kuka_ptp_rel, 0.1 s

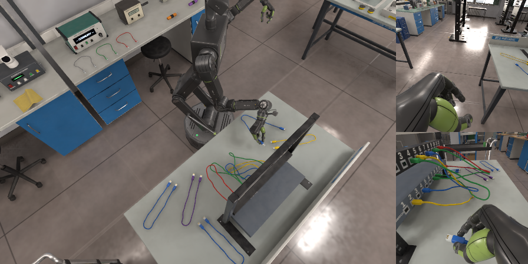R joints 18 7 7 97 -49 -104 121, 449 -463 83, 45 -45 -77, -70 -72 1, 2, tips 15 34 124, 16 59 125, 7 45 63, -10 43 56, -22 42 51. L joints -4 55 47 103 103 -101 10, 333 420 286, -11 -63 -77, -99 17 1, 14, tips 15 -26 124, 15 -67 125, 6 -44 74, -10 -40 66, -21 -39 60. Torso joints 449. Base. Camera 304 -1152 1322, -18 47 -87, 96 26 -6

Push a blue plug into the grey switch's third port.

R: PTP_REL {A1 -0.74, A2 2.37, A3 2.01, A4 2.61, A5 2.84, A6 0.44, A7 -3.43}
R: GRIP(0.0)
L: PTP_REL {A1 -0.01, A2 -0.04, A3 -0.04, A4 -0.07, A5 -0.04, A6 0.02, A7 -0.10}
L: GRIP(14.3)
